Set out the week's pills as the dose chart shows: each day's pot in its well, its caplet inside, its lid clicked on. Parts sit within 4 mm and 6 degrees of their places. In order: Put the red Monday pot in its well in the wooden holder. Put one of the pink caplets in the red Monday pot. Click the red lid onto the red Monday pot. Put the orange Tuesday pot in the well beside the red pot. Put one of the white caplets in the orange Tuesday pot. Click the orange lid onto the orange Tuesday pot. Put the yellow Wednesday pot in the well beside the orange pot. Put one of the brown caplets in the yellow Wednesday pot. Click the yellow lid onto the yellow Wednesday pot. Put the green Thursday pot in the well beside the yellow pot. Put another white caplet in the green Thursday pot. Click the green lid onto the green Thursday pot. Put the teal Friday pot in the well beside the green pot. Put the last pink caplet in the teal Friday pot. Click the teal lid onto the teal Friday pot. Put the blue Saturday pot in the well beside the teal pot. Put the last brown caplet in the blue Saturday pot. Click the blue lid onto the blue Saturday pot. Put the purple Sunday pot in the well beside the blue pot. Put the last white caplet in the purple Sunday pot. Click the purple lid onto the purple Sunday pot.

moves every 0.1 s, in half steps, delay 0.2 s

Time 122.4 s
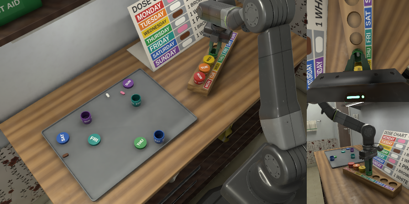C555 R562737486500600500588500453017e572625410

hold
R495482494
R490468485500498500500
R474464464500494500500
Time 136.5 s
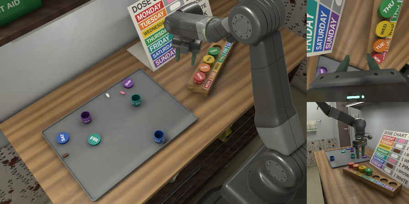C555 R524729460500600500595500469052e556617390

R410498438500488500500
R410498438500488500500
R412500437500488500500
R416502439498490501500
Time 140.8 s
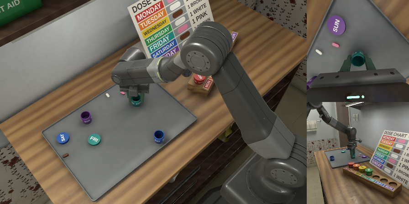C555 R478748428500600500599500490038e530629380

R502436499
R503434500
R511442507499502498500
R525454516499504498500
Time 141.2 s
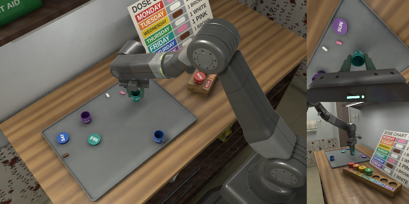C555 R479735429500600500599501490038e535624377

R546470532500506500500
R564480549500508500500
R578490560500508500500
R584494564500510500500
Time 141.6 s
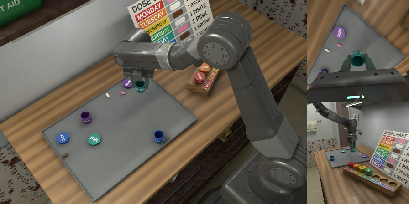C555 R489729437500600500599500485038e541620379

R588498566500510500500
R589498564500510500500
R588498566500510500500
R587498564502510499500
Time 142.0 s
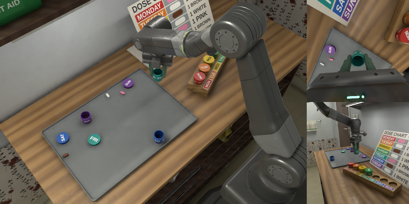C555 R505729449499600499598500479038e549619386

R587500564502510499500
R587498564502510499500
R588498566500512500500
R588498566500512500500
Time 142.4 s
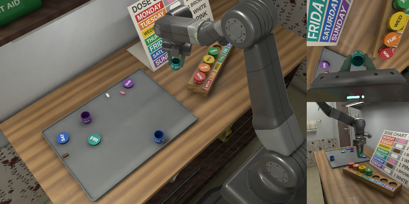C555 R526729465500600500596500470038e557619393

R587500564502510499500
R587500564502510499500
R587498564500510500500
R585498565500510500500
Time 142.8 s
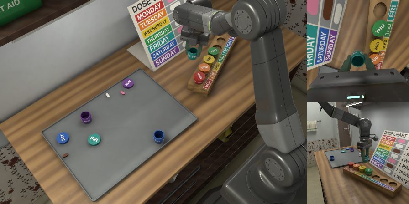C555 R542729478500600500593500464038e564621402

R583498562502510499500
R579500557502510499500
R567506549502508499500
R554514539502506499500
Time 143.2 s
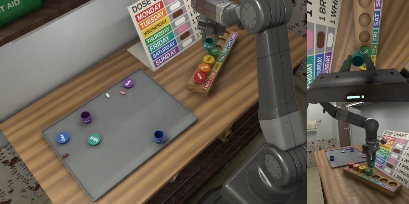C555 R560729491500600500590500457038e572626411

R534522524500504500500
R519530511
R507530505502502499500
R503524500
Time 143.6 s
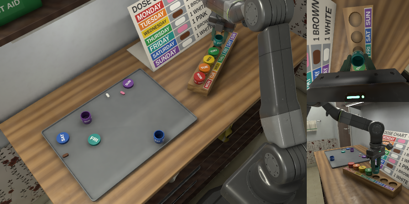C555 R568734498499600499589500454038e575631417

R500514497
hold
hold
hold
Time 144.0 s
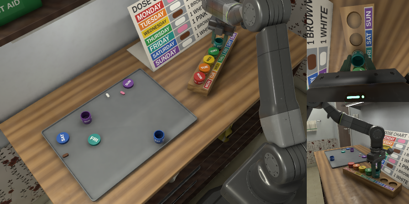C555 R569738498500600500588500453038e574632418

hold
hold
R496498495
hold
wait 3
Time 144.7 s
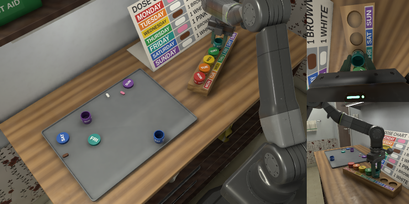C555 R568738498500600500588500453038e574632418

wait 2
R500506497
R500516497
R500520497
R500518497
R500510497501500502500
hold
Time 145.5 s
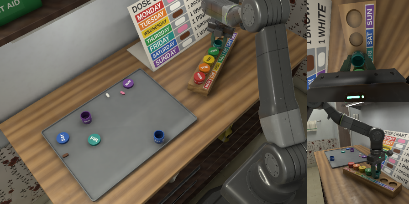C555 R568742498500600500588500453038e574634419

hold
R500500497500500500513
hold
hold
hold
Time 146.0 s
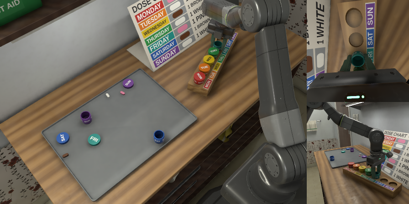C555 R568742498499600500588501453038e574634420

hold
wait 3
R500476497
R499454496
R493446495500502500500
